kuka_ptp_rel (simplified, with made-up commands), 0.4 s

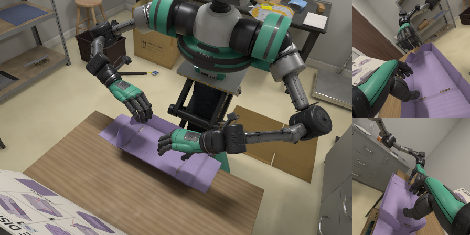R joints 39 60 -33 119 111 -52 -48, 432 -85 97, 10 46 -88, 16 87 47, 50, tips 15 14 124, 21 79 125, 4 79 125, -12 80 122, -27 82 109. L joints 56 46 -45 101 101 -66 -48, 489 75 70, 4 -28 -96, -8 96 -29, 50, tips 15 -14 125, 21 -79 125, 4 -80 126, -12 -80 122, -27 -82 109. Torso joints 228. Base. Camera 922 256 688, -65 -28 -71, -47 88 8

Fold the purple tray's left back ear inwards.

R: PTP_REL {A1 16.02, A2 -10.66, A3 -11.25, A4 -5.89, A5 -14.42, A6 -13.62, A7 13.09}
R: GRIP(49.8)
L: PTP_REL {A1 -4.82, A2 -3.22, A3 8.82, A4 -11.57, A5 12.82, A6 0.84, A7 -14.29}
L: GRIP(49.4)
